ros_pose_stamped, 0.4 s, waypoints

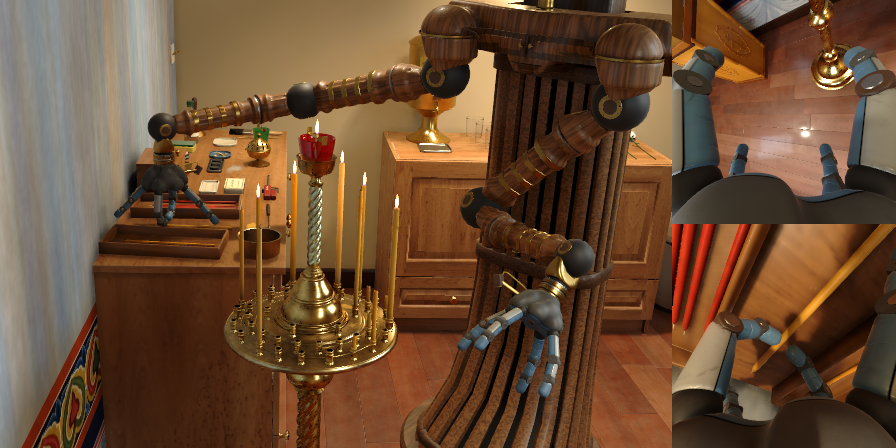R 540 -866 18, 0 1 -100, 82 57 1, 17, tips 0 -18 163, 145 0 158, 0 18 163, -145 0 158. L 520 251 -7, 69 -13 -71, -17 -99 2, 195, tips 0 110 179, 110 0 179, 0 -110 179, -110 0 179. Camera 1906 985 852, -71 -62 -34, -67 74 4
right_pose: {position: {x: 0.5398, y: -0.8659, z: 0.0175}, orientation: {x: -0.464, y: -0.886, z: -0.005, w: 0.000}}
right_gripper: {position: 0.0168}
right_thumb: {thumb_x: 0.0000, thumb_y: -0.0184, thumb_z: 0.1629}
right_index: {index_x: 0.1455, index_y: -0.0002, index_z: 0.1577}
right_middle: {middle_x: 0.0001, middle_y: 0.0180, middle_z: 0.1630}
right_ring: {ring_x: -0.1453, ring_y: 0.0004, ring_z: 0.1583}
left_pose: {position: {x: 0.5196, y: 0.2509, z: -0.0066}, orientation: {x: 0.921, y: -0.073, z: 0.380, w: 0.041}}
left_gripper: {position: 0.1954}
left_thumb: {thumb_x: 0.0000, thumb_y: 0.1098, thumb_z: 0.1788}
left_index: {index_x: 0.1098, index_y: 0.0000, index_z: 0.1788}
left_middle: {middle_x: 0.0000, middle_y: -0.1098, middle_z: 0.1788}
left_ring: {ring_x: -0.1098, ring_y: 0.0001, ring_z: 0.1788}

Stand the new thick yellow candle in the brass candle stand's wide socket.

right_pose: {position: {x: 0.5399, y: -0.8659, z: 0.0152}, orientation: {x: -0.464, y: -0.886, z: -0.005, w: 0.000}}
right_gripper: {position: 0.0169}
right_thumb: {thumb_x: 0.0000, thumb_y: -0.0176, thumb_z: 0.1627}
right_index: {index_x: 0.1456, index_y: -0.0002, index_z: 0.1576}
right_middle: {middle_x: 0.0001, middle_y: 0.0181, middle_z: 0.1630}
right_ring: {ring_x: -0.1463, ring_y: 0.0004, ring_z: 0.1573}
left_pose: {position: {x: 0.5196, y: 0.2508, z: -0.0067}, orientation: {x: 0.921, y: -0.073, z: 0.380, w: 0.041}}
left_index: {index_x: 0.1099, index_y: 0.0000, index_z: 0.1788}
left_ring: {ring_x: -0.1099, ring_y: 0.0001, ring_z: 0.1788}
